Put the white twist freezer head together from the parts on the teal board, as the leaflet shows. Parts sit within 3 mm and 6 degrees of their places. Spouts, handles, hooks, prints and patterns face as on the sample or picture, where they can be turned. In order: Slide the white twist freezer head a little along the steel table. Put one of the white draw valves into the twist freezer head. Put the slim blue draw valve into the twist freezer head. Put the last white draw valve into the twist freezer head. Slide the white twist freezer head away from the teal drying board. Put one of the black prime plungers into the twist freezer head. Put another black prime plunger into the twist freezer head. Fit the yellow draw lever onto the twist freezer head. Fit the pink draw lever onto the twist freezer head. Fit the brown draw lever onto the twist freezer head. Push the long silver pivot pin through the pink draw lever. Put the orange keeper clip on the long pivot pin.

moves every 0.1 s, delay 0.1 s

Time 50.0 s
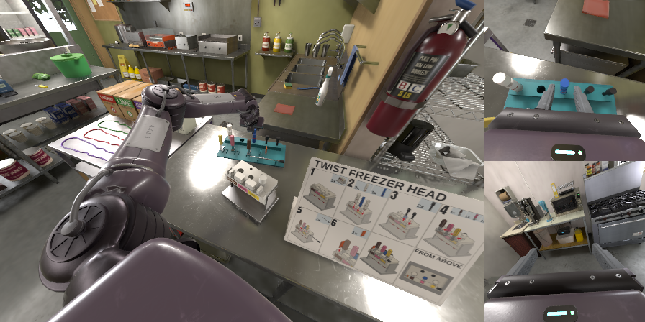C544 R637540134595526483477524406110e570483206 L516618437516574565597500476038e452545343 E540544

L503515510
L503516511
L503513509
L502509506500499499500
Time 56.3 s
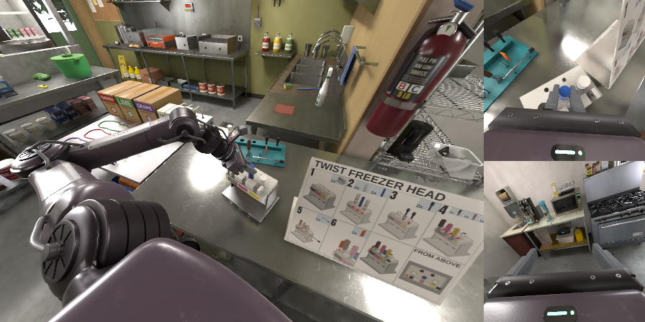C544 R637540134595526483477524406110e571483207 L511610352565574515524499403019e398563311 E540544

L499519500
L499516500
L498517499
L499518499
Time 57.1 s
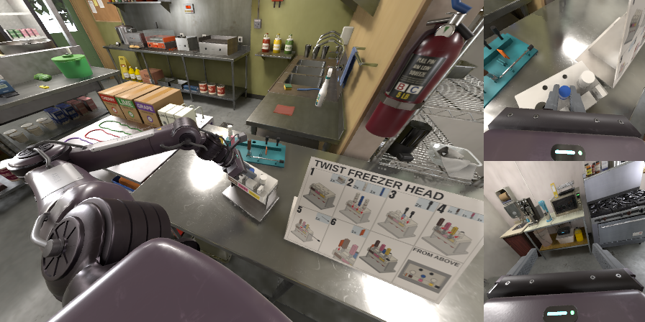C544 R637541134595526483477524406110e571483208 L511614353566573517524500403019e398563312 E540544

L499501499
L499500499
hold
hold
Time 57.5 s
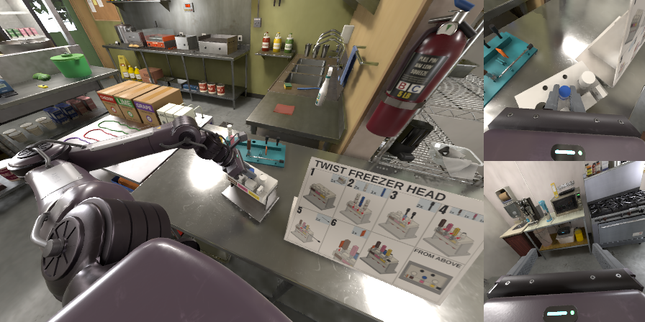C544 R637540134595526483477524406110e571483207 L511614352565574516524499403019e398562311 E540544

L499500499500500501517
hold
hold
L499500499500500500500
hold
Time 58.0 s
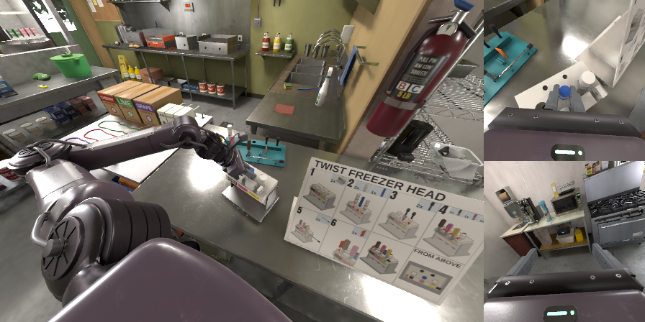C544 R637540134595526483477524406110e571483206 L511614352565574515524499403027e398562311 E540544

hold
L498499497
L495495497
L491489496
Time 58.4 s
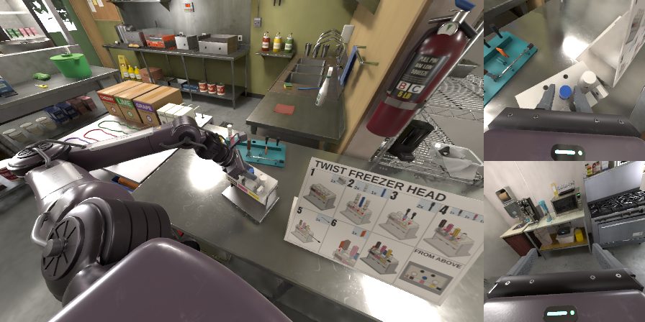C544 R637540134595526483477524406110e571483206 L511614352565574516524499403036e398562310 E540544

L487482495
L484480497
L486484507500496500500
L489490519501491499500
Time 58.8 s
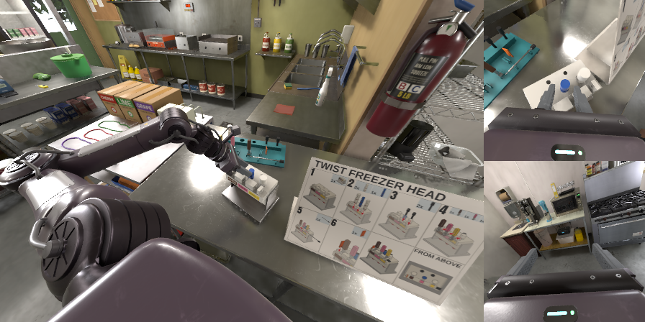C544 R637540134595526483477524406110e571483206 L505606353565574517526499404036e396565306 E540544

L492497529502487499500
L492501536502484499500
L492501538502483499500
L491501539502483499500
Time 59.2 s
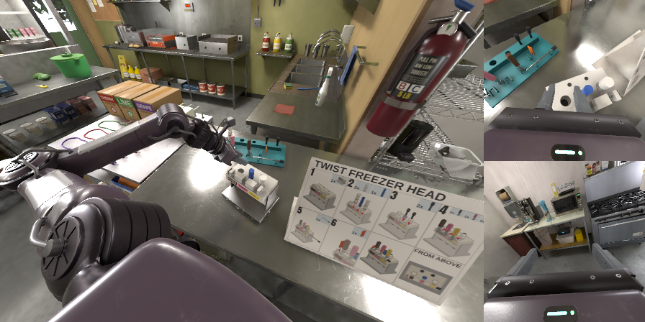C544 R637540134595526483477524406110e571483206 L501606365561573531544501410036e395565306 E540544

L491501539502482499500
L491501540503482498500
L491501540503482498500
L490501539502482499500
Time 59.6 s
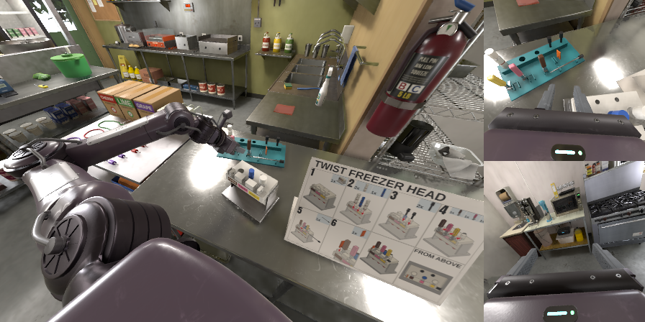C544 R637540134595526483477524406110e571483206 L497607385551570550569502427036e398560312 E540544

L490501539502482499500
L490501539503482499500
L490501538503482499500
L490501538503483499500
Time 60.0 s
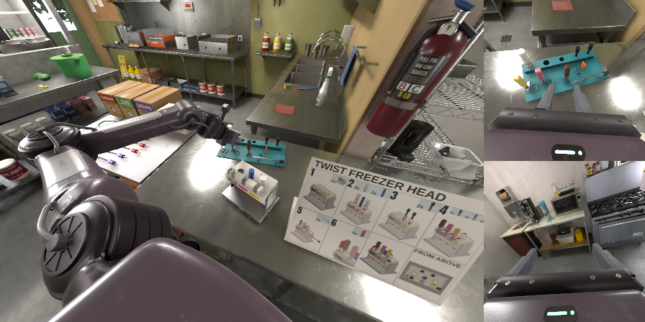C544 R637540134595526483477524406110e571483206 L494608401538568563584503446036e402556317 E540544

L489501538502483499500
L490500538502482498500
L490500537503482499500
L490500537503482499500
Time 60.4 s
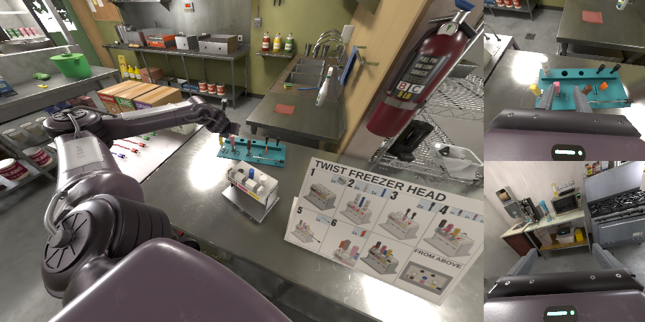C544 R637540134595526483477524406110e571483206 L489609420519565574596502473036e413550328 E540544

L490500537502482499500
L490501536502483499500
L491506533502485499500
L492511529502488499500
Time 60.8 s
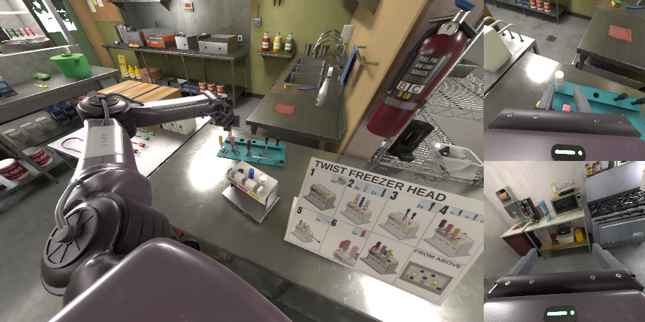C544 R637540134595526483477524406110e571483206 L485610435503563578600501496036e423547334 E540544

L494515521501492500500e527500511
L496517513501496500500e520502508
L498514508
L499510504
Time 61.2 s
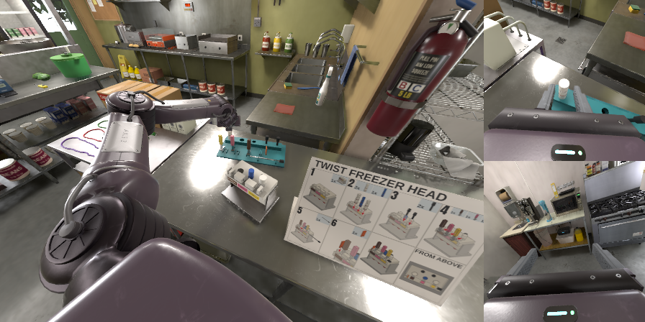C544 R637539134595526483477524406110e570483206 L483617444495562579600500507036e434547339 E540544

L500505501
hold
hold
hold
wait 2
